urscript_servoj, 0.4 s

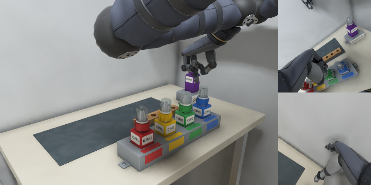R joints 63 26 -40 83 36 -89 32, 680 -190 314, 0 0 -100, 100 0 0, 96, tips 15 -12 123, 21 106 124, 4 106 125, -13 107 122, -28 104 102. L joints 61 3 -91 113 25 -108 100, 385 -94 171, 0 0 -100, -100 0 0, 0, tips 22 -44 81, 17 -49 125, 6 -44 74, -10 -40 66, -22 -39 60. Torso joints 831. Camera 20 504 374, 67 -66 -34, -70 -72 0
servoj([1.0995, 0.4502, -0.7041, 1.4441, 0.6214, -1.5494, 0.5514]) # right
rq_move(0) # right
set_thumb([0.015, -0.012, 0.123]) # right
set_index([0.021, 0.106, 0.124]) # right
set_middle([0.004, 0.106, 0.125]) # right
set_ring([-0.013, 0.107, 0.122]) # right
set_little([-0.028, 0.104, 0.102]) # right
servoj([1.0672, 0.0474, -1.5925, 1.9658, 0.4377, -1.8768, 1.7382]) # left
rq_move(255) # left
set_thumb([0.022, -0.044, 0.081]) # left
set_index([0.017, -0.049, 0.125]) # left
set_middle([0.006, -0.044, 0.074]) # left
set_ring([-0.010, -0.040, 0.066]) # left
set_little([-0.022, -0.039, 0.060]) # left
set_torso([0.831])

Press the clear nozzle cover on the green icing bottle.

servoj([1.0968, 0.4516, -0.7040, 1.4432, 0.6214, -1.5460, 0.5504]) # right
servoj([1.0547, 0.1932, -1.6069, 2.0773, 0.4159, -1.8450, 1.7292]) # left
set_index([0.017, -0.048, 0.124]) # left
set_ring([-0.010, -0.040, 0.067]) # left
set_torso([0.832])
